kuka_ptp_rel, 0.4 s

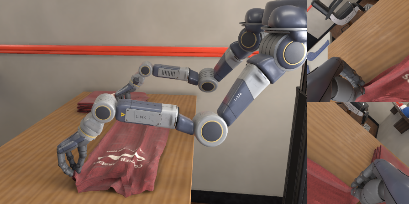R joints 35 49 -45 59 29 -60 5, 664 -311 847, 0 0 -100, 100 -4 0, 0, tips 16 38 125, 21 51 126, 3 48 125, -13 47 122, -27 48 109. L joints 17 48 -12 51 16 -62 -11, 686 292 845, -1 0 -100, -100 4 1, 0, tips 15 -36 125, 22 -50 126, 4 -51 126, -13 -48 122, -28 -49 109. Torso joints 587. Base. Camera 339 1116 1309, 12 -95 -28, -99 -12 0

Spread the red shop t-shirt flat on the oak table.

R: PTP_REL {A1 -2.39, A2 1.26, A3 0.53, A4 -6.04, A5 0.82, A6 3.89, A7 -1.14}
L: PTP_REL {A1 -1.04, A2 2.23, A3 0.19, A4 -6.62, A5 0.47, A6 4.27, A7 -0.73}
